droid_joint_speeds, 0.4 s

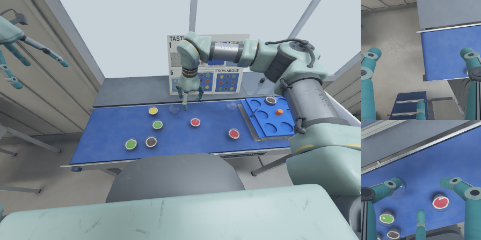R joints 94 22 -93 94 -121 108 -2, 509 -74 86, 0 -1 -100, -78 -63 1, 77, tips 0 -47 147, 40 23 147, -40 23 147. L joints 125 53 -112 68 -120 130 -100, 520 458 271, 0 0 -100, 39 -92 0, 142, tips 0 82 147, 71 -41 147, -71 -41 147. Torso joints 363. Base. Camera 99 -4 507, 58 -5 -81, -8 -100 0

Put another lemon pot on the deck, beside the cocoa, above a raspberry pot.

[-0.04, -0.62, -0.01, -0.53, 0.00, -0.03, 0.10, 0.46, 0.000, 0.000, 0.000, 0.000, 0.000, 0.000, 0.000, 0.000, 0.000, 0.00, 0.00, 0.00, 0.00, 0.00, 0.00, 0.00, 0.00, 0.000, 0.000, 0.000, 0.000, 0.000, 0.000, 0.000, 0.000, 0.000, 0.000, 0.000, 0.000, 0.000]
